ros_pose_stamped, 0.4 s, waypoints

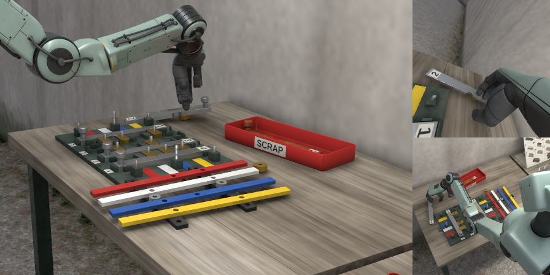R 784 41 58, 10 1 -99, 57 82 6, 36, tips 19 29 148, 31 83 150, 8 84 150, -13 48 80. Base. Camera -262 -1365 501, 59 75 -30, 78 -62 1
pose: {position: {x: 0.7837, y: 0.0406, z: 0.0580}, orientation: {x: 0.298, y: 0.953, z: 0.018, w: 0.047}}
gripper: {position: 0.0357}
thumb: {thumb_x: 0.0194, thumb_y: 0.0286, thumb_z: 0.1484}
index: {index_x: 0.0306, index_y: 0.0832, index_z: 0.1503}
middle: {middle_x: 0.0083, middle_y: 0.0836, middle_z: 0.1498}
ring: {ring_x: -0.0134, ring_y: 0.0482, ring_z: 0.0797}
base: {forward: 0.0000, left: 0.0000, turn_left: 0.000}

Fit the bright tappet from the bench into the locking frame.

pose: {position: {x: 0.7704, y: 0.0977, z: 0.0482}, orientation: {x: 0.216, y: 0.975, z: 0.008, w: 0.058}}
gripper: {position: 0.0356}
thumb: {thumb_x: 0.0192, thumb_y: 0.0282, thumb_z: 0.1484}
index: {index_x: 0.0306, index_y: 0.0835, index_z: 0.1503}
middle: {middle_x: 0.0083, middle_y: 0.0837, middle_z: 0.1493}
ring: {ring_x: -0.0134, ring_y: 0.0482, ring_z: 0.0798}
base: {forward: -0.0001, left: 0.0000, turn_left: 0.000}
